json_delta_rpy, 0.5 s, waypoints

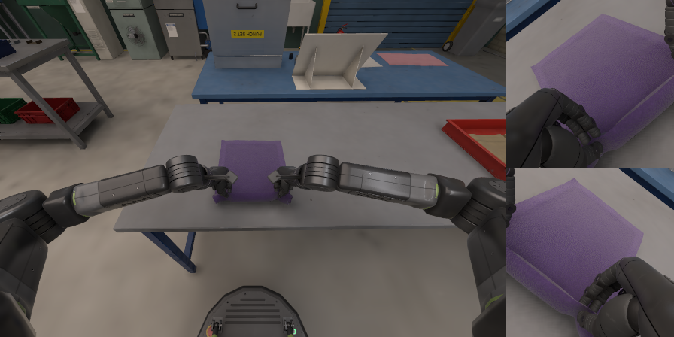R 438 -89 47, -10 16 -98, 98 19 -7, 3, tips 16 38 124, 21 56 125, 4 56 125, -13 51 122, -27 53 110. L 438 88 46, -10 -16 -98, -98 19 7, 2, tips 16 -38 124, 21 -56 125, 4 -54 125, -13 -50 122, -28 -52 109. Base. Head 0 46. Camera 101 0 558, 65 0 -76, 0 -100 0

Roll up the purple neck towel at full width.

{"right": {"position": {"x": 9.9, "y": -0.6, "z": 2.1}, "rotation": {"roll": -0.1, "pitch": 15.2, "yaw": 0.0}, "grip": 0.00, "thumb": {"thumb_x": 0.9, "thumb_y": 13.1, "thumb_z": -5.0}, "index": {"index_x": -0.8, "index_y": -6.5, "index_z": -1.7}, "middle": {"middle_x": 0.3, "middle_y": -2.6, "middle_z": -0.6}, "ring": {"ring_x": 0.0, "ring_y": 0.8, "ring_z": -0.1}, "little": {"little_x": 0.1, "little_y": 0.0, "little_z": 0.0}}, "left": {"position": {"x": 10.5, "y": 0.8, "z": 2.9}, "rotation": {"roll": 0.4, "pitch": 15.2, "yaw": 0.1}, "grip": 0.00, "thumb": {"thumb_x": -0.1, "thumb_y": -13.1, "thumb_z": -5.0}, "index": {"index_x": -1.4, "index_y": 8.0, "index_z": -2.7}, "middle": {"middle_x": 0.0, "middle_y": 4.0, "middle_z": -1.0}, "ring": {"ring_x": 0.0, "ring_y": 1.0, "ring_z": 0.0}, "little": {"little_x": 0.0, "little_y": 1.0, "little_z": 0.0}}, "base": {"forward": 0.2, "left": 0.0, "turn_left": 0.0}}
